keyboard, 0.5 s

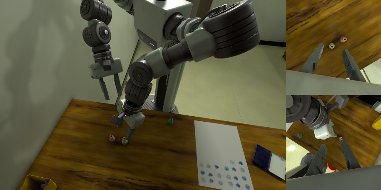R -104 445 367, 21 83 -51, -82 -14 -56, 42. L -71 568 285, -28 94 -20, -59 0 80, 57. Camera 671, 1 76 65, 100 -2 0

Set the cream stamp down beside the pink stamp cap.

L> d4 r24 w3 z4
